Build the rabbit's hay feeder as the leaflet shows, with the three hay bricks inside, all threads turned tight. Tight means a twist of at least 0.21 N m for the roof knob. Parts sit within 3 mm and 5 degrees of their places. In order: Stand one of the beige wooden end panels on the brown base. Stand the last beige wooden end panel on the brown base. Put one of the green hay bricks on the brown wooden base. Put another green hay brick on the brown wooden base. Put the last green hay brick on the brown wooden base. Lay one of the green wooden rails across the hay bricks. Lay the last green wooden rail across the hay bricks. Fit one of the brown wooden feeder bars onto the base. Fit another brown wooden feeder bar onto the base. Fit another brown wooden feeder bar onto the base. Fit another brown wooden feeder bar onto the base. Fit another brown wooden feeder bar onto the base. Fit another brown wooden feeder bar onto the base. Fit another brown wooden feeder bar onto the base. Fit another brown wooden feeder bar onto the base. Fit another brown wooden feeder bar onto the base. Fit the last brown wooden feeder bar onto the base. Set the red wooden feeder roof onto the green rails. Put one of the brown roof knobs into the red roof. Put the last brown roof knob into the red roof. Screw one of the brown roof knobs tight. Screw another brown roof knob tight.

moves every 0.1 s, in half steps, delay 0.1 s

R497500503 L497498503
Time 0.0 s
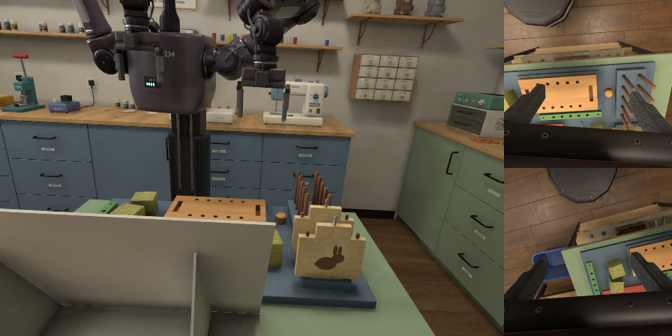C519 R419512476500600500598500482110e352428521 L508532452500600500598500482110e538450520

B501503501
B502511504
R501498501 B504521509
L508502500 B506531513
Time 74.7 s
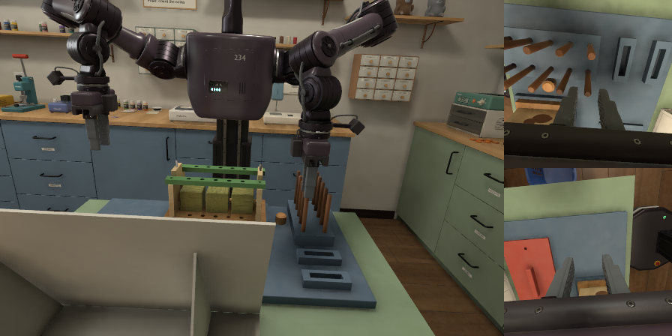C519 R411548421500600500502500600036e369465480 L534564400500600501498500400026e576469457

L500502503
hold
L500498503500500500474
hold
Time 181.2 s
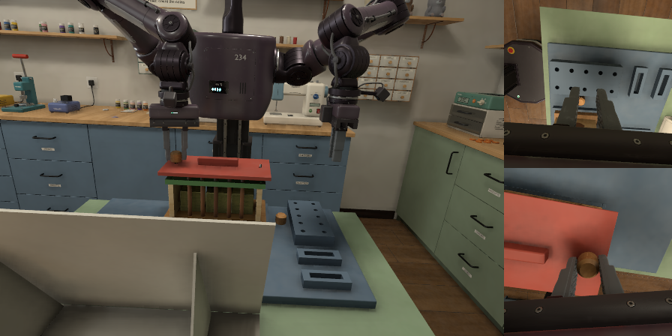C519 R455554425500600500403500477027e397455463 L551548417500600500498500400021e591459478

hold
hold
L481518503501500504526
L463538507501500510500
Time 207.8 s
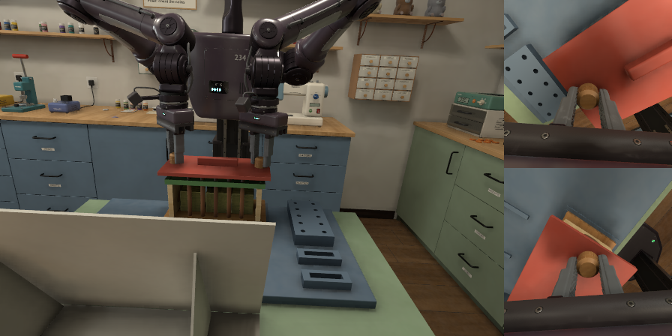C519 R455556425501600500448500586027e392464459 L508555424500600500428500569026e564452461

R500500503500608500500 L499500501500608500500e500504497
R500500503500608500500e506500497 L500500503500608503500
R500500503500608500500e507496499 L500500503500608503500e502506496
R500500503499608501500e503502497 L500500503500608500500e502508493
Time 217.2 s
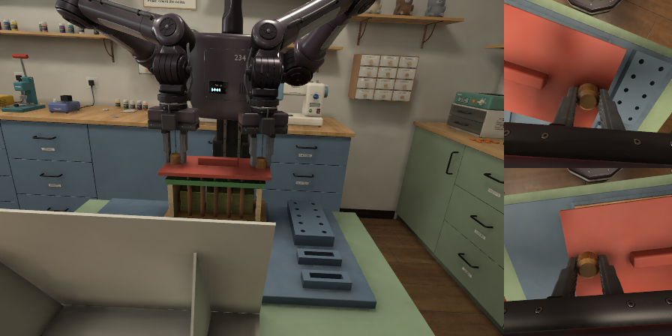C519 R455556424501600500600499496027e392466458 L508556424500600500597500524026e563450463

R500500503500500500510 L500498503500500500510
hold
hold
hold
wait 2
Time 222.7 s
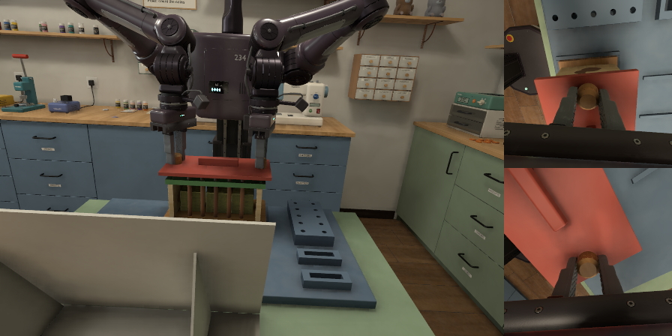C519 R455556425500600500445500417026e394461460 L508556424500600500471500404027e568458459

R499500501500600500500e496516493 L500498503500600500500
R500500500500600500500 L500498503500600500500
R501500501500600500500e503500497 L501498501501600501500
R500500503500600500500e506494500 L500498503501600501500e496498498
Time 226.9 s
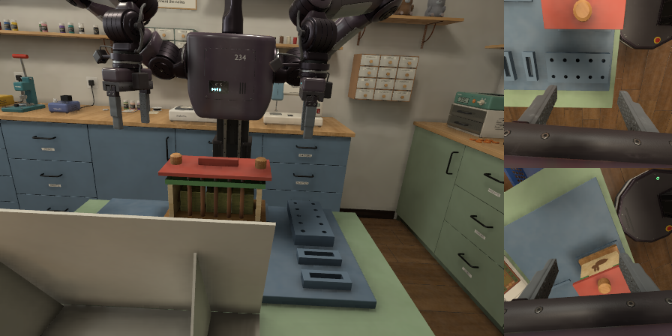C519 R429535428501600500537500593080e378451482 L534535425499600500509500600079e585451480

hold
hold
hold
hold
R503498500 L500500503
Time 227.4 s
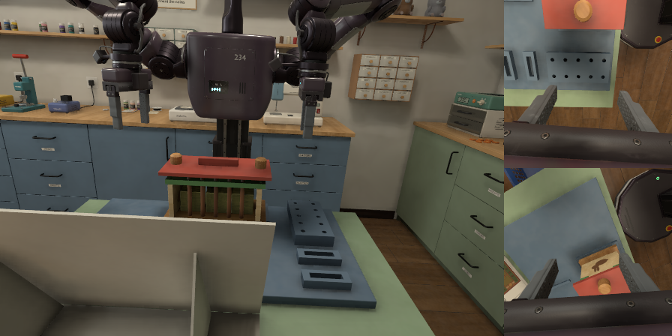C519 R429535428501600500537500593080e378451482 L534535425500600500509500600079e585450480

hold
hold
hold
hold
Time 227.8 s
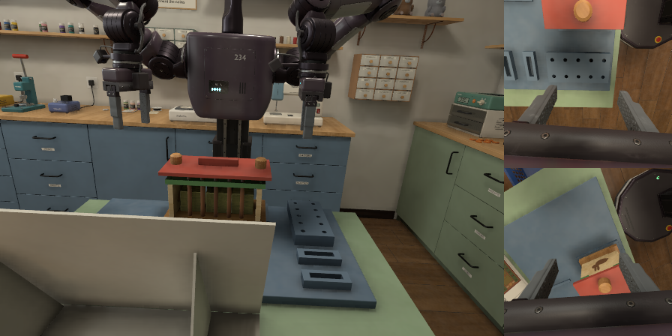C519 R429535427501600500537500593080e378451482 L534535425500600500509500600079e585450480

hold
hold
hold
hold
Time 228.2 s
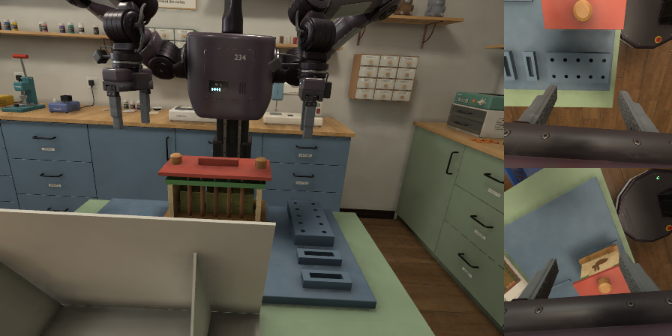C519 R429535427501600500537500593080e378451482 L534535425500600500509500600079e585450480

hold
hold
hold
hold
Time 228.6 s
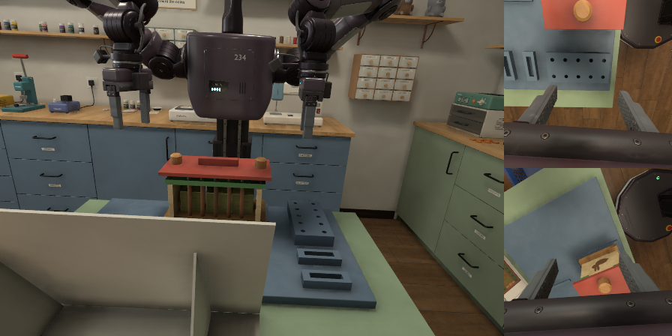C519 R429535427501600500537500593080e378451482 L534535425500600500509500600079e585450480

done
